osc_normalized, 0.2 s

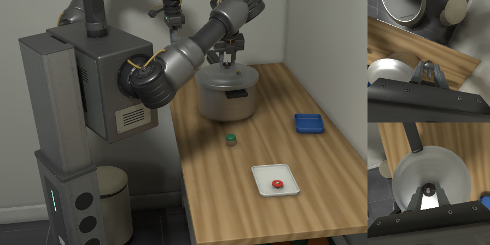R 600 40 1028, 18 29 -94, 85 -52 0, 32. L 490 232 1084, 0 -1 -100, 40 92 -1, 25. Base. Camera -587 -1302 1702, 52 72 -46, 80 -60 -4

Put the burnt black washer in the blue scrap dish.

[0.001, 0.001, 0.003, 0.000, 0.000, 0.000, 0.48, 0.000, 0.000, 0.000, 0.000, 0.000, 0.000, 1.00, 0.000, 0.000, 0.000]
